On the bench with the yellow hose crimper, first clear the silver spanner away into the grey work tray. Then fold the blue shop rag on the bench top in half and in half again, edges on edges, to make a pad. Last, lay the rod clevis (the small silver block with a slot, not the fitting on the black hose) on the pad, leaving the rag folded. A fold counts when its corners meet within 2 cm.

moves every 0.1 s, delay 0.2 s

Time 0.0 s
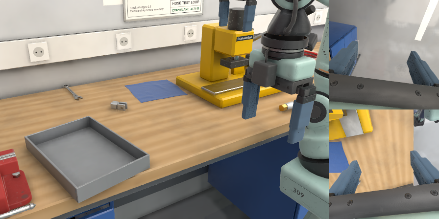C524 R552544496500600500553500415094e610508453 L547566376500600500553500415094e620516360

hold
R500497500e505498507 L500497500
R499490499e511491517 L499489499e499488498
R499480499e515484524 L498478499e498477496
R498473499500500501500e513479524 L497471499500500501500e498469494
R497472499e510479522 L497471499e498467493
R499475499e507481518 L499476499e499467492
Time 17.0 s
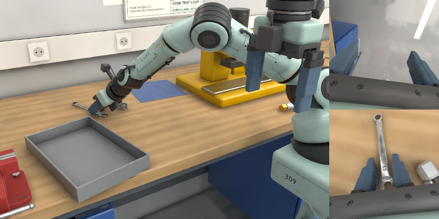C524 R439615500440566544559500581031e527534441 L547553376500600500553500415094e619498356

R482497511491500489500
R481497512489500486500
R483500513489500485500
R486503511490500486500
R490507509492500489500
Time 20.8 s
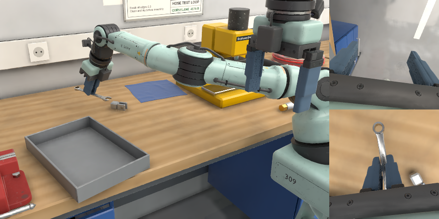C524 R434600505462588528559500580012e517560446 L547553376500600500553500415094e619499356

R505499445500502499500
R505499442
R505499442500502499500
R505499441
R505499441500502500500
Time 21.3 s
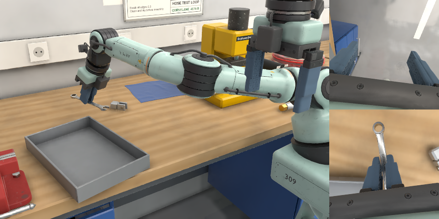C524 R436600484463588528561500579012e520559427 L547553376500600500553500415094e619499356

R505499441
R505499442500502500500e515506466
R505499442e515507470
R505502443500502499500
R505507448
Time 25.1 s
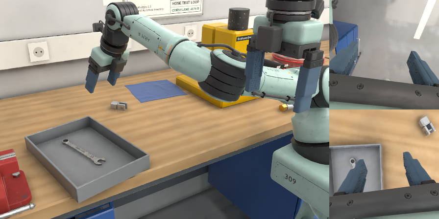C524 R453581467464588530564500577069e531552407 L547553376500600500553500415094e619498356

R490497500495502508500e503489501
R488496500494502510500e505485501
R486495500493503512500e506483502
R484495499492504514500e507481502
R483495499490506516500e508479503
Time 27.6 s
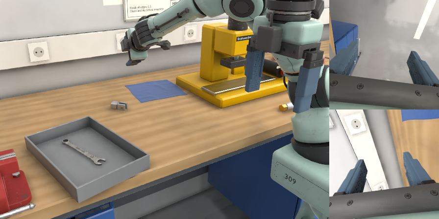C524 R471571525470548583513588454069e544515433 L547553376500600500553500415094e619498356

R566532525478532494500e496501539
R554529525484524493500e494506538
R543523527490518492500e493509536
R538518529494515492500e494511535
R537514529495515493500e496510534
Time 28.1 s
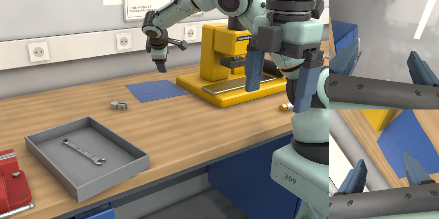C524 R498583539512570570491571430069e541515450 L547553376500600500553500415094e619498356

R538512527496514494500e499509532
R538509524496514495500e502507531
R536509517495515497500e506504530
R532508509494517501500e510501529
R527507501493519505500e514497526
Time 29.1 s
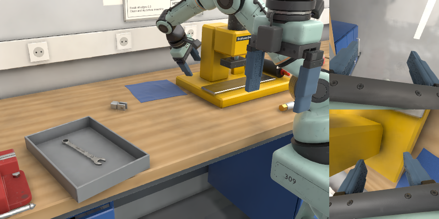C524 R527593552543583536453555431069e546518477 L547553376500600500553500415094e619498356

R461490460491519524500e517487500
R463487462491517521500e515489499
R467485466491515518500e513490499
R471485470491512515500e512491498
R476485474492510513500e511492498
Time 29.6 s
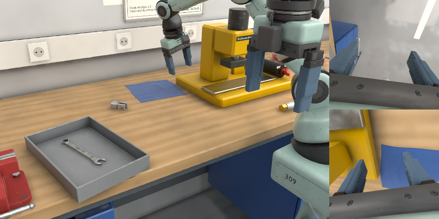C524 R512589535518597514420523445069e554512478 L547552376500600500553500415094e619499356

R481486478493508511500e509493498
R486488482495506508500e507495498
R490491488496505505500e505497499
R494495493
R497498497499501501500
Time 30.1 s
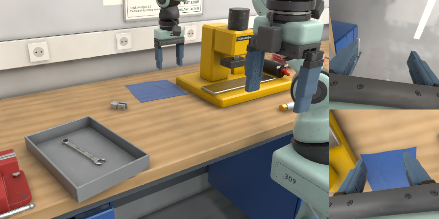C524 R503583524502600501410502456069e559509477 L547553376500600500553500415094e619498356

hold
hold
hold
R498507508
R494516516
R490528527
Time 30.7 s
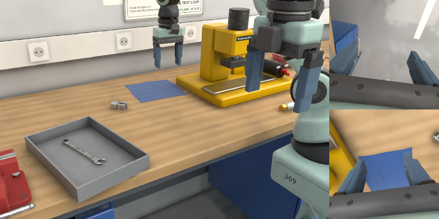C524 R502582523500600500410500457069e559508477 L547553376500600500553500415094e619498356

R487536535
R486541541
R485543542
R485544541
R486543537
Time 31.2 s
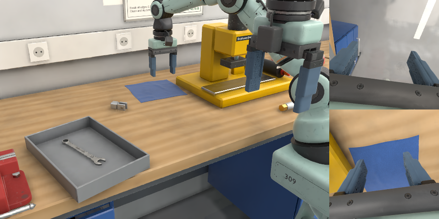C524 R496596537501600500410500457069e549519484 L547553376500600500553500415094e619498356

R490540526
R494535515
R497527505
R499519501
R499510493
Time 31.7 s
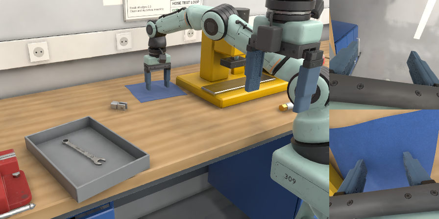C524 R492614550501600500410500457069e541539495 L547553376500600500553500415094e619498356

R499504486
R500502476
R502502471
R505502466
R510502464
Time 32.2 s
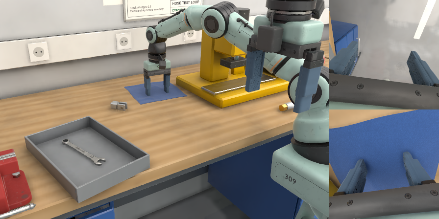C524 R491617544500600500410500457069e540537493 L547553376500600500553500415094e619498356

R514502463
R516502463
R517502463
R518502463
R518502462
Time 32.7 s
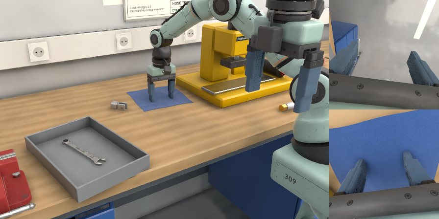C524 R497617529500600501410500457069e544524484 L547553376500600500553500415094e619498356

R517502463
R516502464
R516502468
R513502474
R510501480
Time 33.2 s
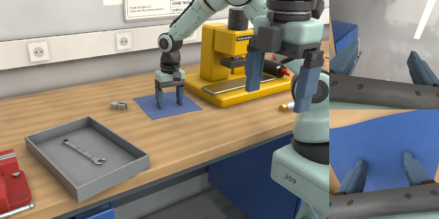C524 R504617513500600500410500457069e551514478 L547553376500600500553500415094e619498356

R506492489
R506482497499500500490
R514472510500500500490
R525470520500500500470
R535474529
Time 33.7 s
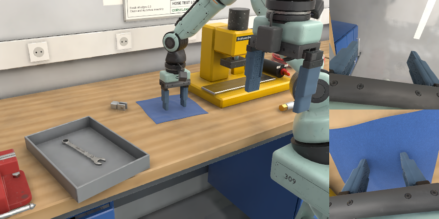C524 R508614507500600500410500457059e557509475 L547553376500600500553500415094e619498356

R538480532
R534487528
R525491520500501500500
R514496511
hold
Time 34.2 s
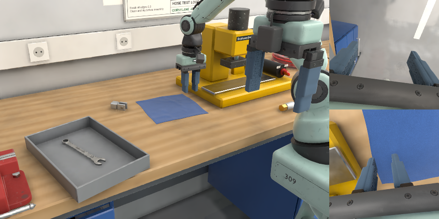C524 R523604519500600500410500457029e567504475 L547553376500600500553500415094e619498356

hold
hold
R501510502
R503521503
R504532504
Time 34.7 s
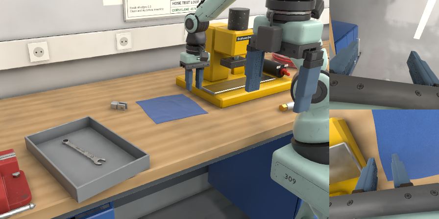C524 R525603521500600500409500458029e568503475 L547553376500600500553500415094e619498356

R503535503
R502530502
R501521501500500500492
R498510499
R497504498500500500493
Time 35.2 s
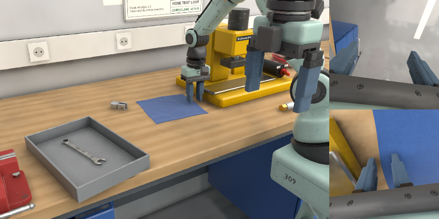C524 R527615522500600500409500458029e562507478 L547553376500600500553500415094e619498356

R495503497
R495503497500500500494
R495503497
R495503497500500499495
R495503497
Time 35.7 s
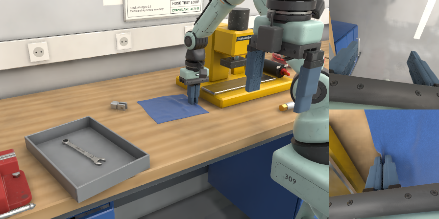C524 R525617522499600500409500458007e560508479 L547553376500600500553500415094e619498356

R495503497
hold
hold
R498502499501500497500
R498501498502500494500
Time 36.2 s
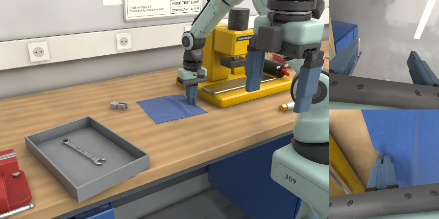C524 R523617521500600500409500458002e559509478 L547553376500600500553500415094e619498356

R497499498505500489500
R498497498507500485500
R497495499508500482500
R497493499509500480500
R497493499509500480500
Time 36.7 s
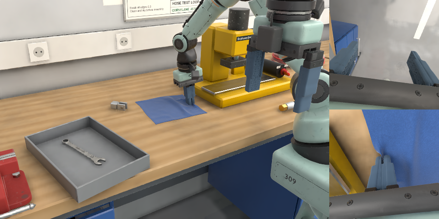C524 R523617520514599507411516458002e556510477 L547553376500600500553500415094e619498356

R496493499509500480500
R494493498509500481500
R491494497509500481500e473522492
R490495495509500481500
R488495494508500482500
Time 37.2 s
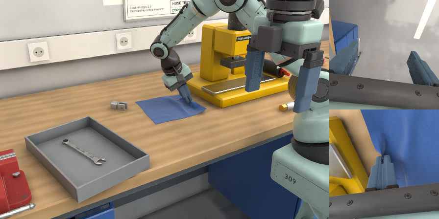C524 R521613520543588520420548463002e545517473 L547553376500600500553500415094e619498356

R484495492507500484500
R479494491505500488500
R475496489
R472496488
R470498486499500503500
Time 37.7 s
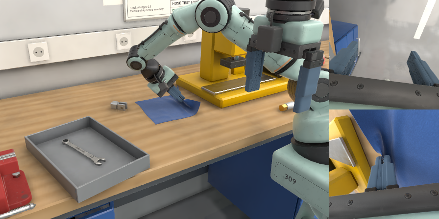C524 R513611516563572529435570470002e533529468 L547553376500600500553500415094e619498356

R469499486497500507500
R469501486495500511500
R470502487494500513500
R474503488495500512500
R479502491496500509500
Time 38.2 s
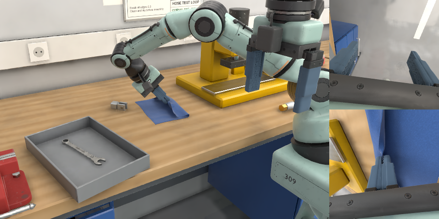C524 R499610510557578526429563467002e529534466 L547553376500600500553500415094e619498356

R488501495498500505500
hold
hold
R500500500
hold
hold
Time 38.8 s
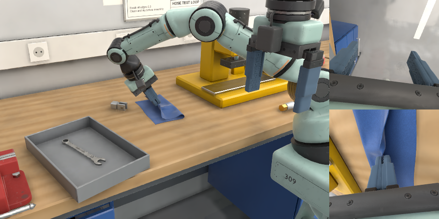C524 R493611507548585522423553465002e529534467 L547553376500600500553500415094e619498356

hold
R496501498498500504500
R492502496497500507500
R486503493495500512500
R482504491493501515500
R481505490493501516500
R482505491494501515500
R487509492496500510500
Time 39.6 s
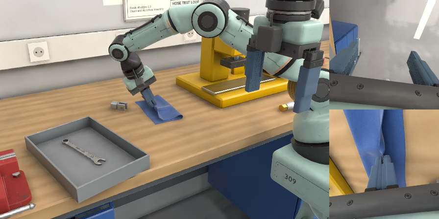C524 R488612504538591517417541462002e531531468 L547553376500600500553500415094e619498356

R490510495497500507510
R493509496496500508500
R494505498495500511505
R495501498494500513500
R493501497495500513500
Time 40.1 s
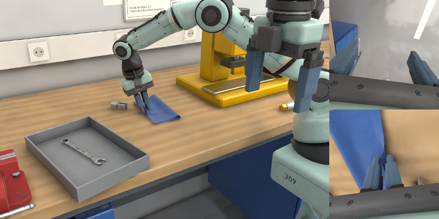C524 R482616501522597510412524460012e533529469 L547553376500600500553500415094e619498356

R488501495496500509500
R484499493497500506500
R483490493
R486480494499500502522
R492468497500498502500
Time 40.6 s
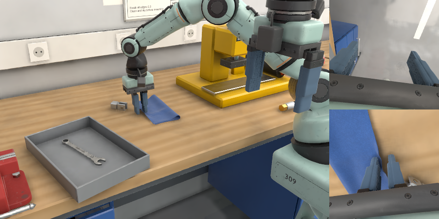C524 R478616499505600502409506459017e537525471 L547553376500600500553500415094e619498356

R497463500500496501500
R500471505500490500500
R501485509499484500500
R501495512499480500500
R500498513499479500500
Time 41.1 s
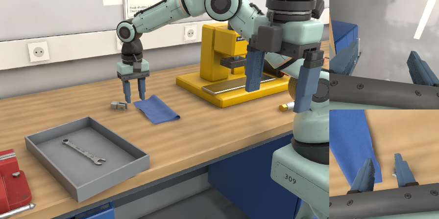C524 R474605498503600502410503456039e539522471 L547553376500600500553500415094e619498356

R500499512500479500500
R501499512500479500500
R501499512500479500500
R501499512499479500500
R501499512499479500500
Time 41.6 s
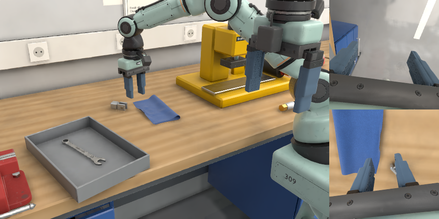C524 R474602504502600502431503428039e539523474 L547553376500600500553500415094e619498356

R500499512499479500500
R500499512500479500500
R501499512500479500500
R501499512500478501500
R501499512499479501500
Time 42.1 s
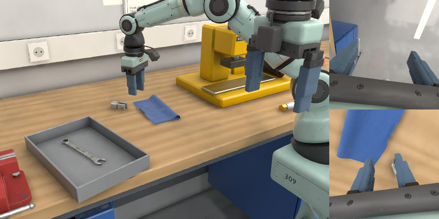C524 R475602509502600501459502409039e539525477 L547553376500600500553500415094e619498356

R500499512499479500500
R500499512500479500500
R500499512500478500500
R501499512500479500500
R501499512499479500500
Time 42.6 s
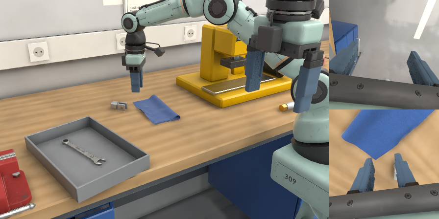C524 R475601515501600501492501400039e539527480 L547553376500600500553500415094e619498356

R501499512499479501500
R501499511499479501500
R501498510500481500500
R500499508500485500500
R500499507500489500500
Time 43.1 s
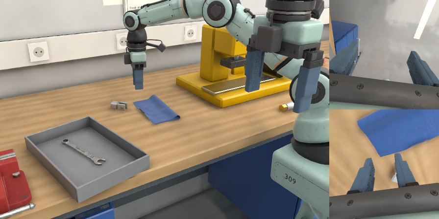C524 R475601520500600500526500403039e540529484 L547553376500600500553500415094e619498356

R500500504500494500500
hold
hold
R500500500500500500500
hold
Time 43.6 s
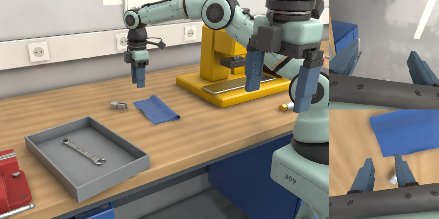C524 R475600523500600500541500409039e539531486 L547553376500600500553500415094e619498356

R500502500500500500493
R501508500499500500500
R502516501498499499500
R504527502497499499500
R504534502497499499500
R504534502498499499500
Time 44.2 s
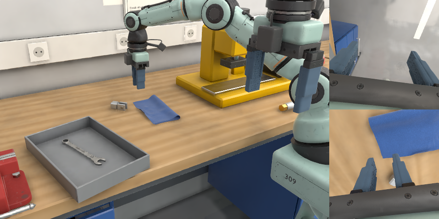C524 R475602523500600499541499409032e539532486 L547553376500600500553500415094e619498356

R502529501
R501521501
R500514500500500500494
R501507499499500500500
R501503497499500499493
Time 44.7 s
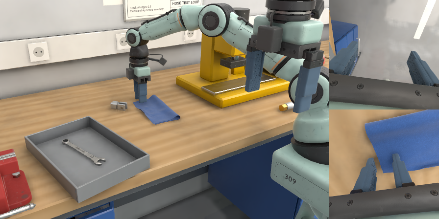C524 R477616524502600496543496410032e537537488 L547553376500600500553500415094e619498356

R502503496498500499500
R502504495498500499494
R502503495498500499500
R502503495498500498495
R502503495497500498500
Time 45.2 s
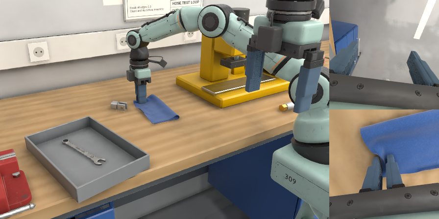C524 R477617523502600494543494410013e537537489 L547553376500600500553500415094e619498356

R502503495496500498500
R502503495
R502503495
R502503495
R502502495
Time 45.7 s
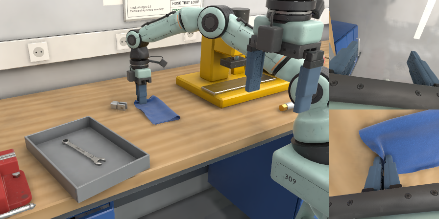C524 R478617521504599491542490410008e537538489 L547553376500600500553500415094e619498356

R503495494502500501500
R503486492505500502500
R504479490508500503495
R504478490508500503500
R503485494
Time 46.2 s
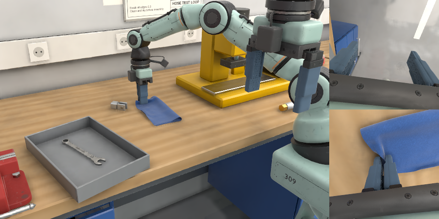C524 R479616519503600493542492410008e539533487 L547553376500600500553500415094e619498356

R501493498502500501500
hold
hold
hold
hold
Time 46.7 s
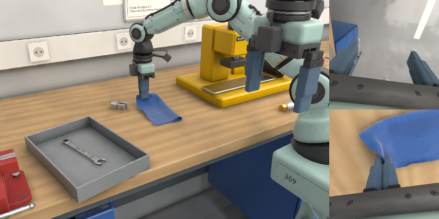C524 R480610517500600500543500410005e542526483 L547553376500600500553500415094e619498356

hold
hold
R502496495503500502500
R505491488506500503500
R509485480510500504500
R512483475512500505500
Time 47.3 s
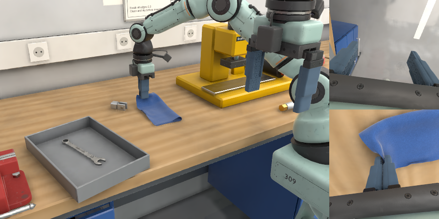C524 R480610516500600501542501409005e543525483 L547553376500600500553500415094e619498356

R513484471513500506500
R514486470514500506500
R514492469513500506500
R514498468513500505500
R514505469511500505500
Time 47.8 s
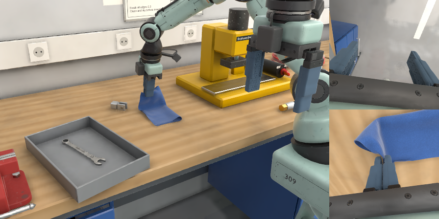C524 R486603505491598519541521412005e554510473 L547553376500600500553500415094e619498356

R513508470511500505500
R512509475509500504500
R509508480507500503500
R505505488
hold
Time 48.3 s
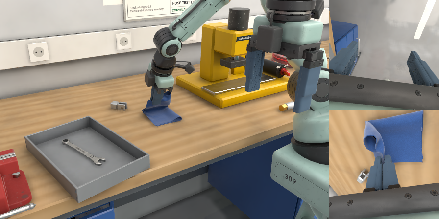C524 R492604491483591537539540417005e561504469 L547553376500600500553500415094e619498356

hold
hold
R503504496498500499500
R505508490495500498500
R508513483492500496500
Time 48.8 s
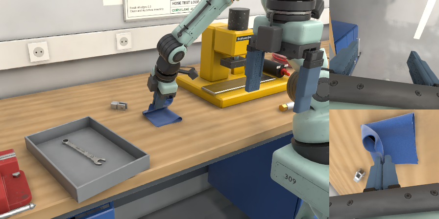C524 R493605488481590539539543419005e561504468 L547553376500600500553500415094e619498356

R509515480490500495500
R509516480490500495500
R508516483491500496500
R505515488494500498500
R504513492496500499510
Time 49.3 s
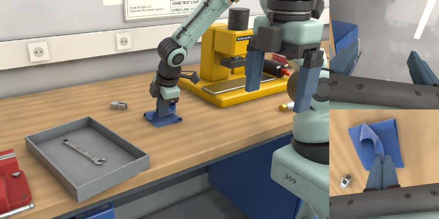C524 R497611481487595529541532414005e560505468 L547553376500600500553500415094e619498356

R503509494494500497507
R503504495490500495503
R502501495487500494500
R503501493487500495500
R505501489490500496500
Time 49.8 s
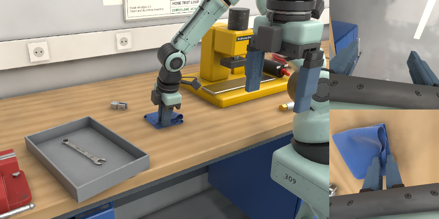C524 R499616477492598518542520411018e557506468 L547553376500600500553500415094e619498356

R506499485494500497500
R507492483497500498500
R506483485498500499500
R504470491
R500462497499500500532
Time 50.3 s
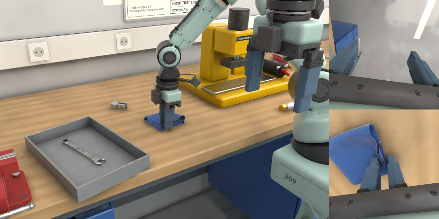C524 R501615472498600505543505410018e558506469 L547553376500600500553500415094e619498356

R487460504498500499500
R476465509
R473474510497500498500
R478483508
R488491504
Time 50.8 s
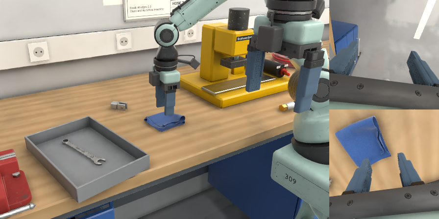C524 R498600471499600502543502410050e563503469 L547553376500600500553500415094e619498356

R495497502
hold
hold
hold
R501503501500504500460
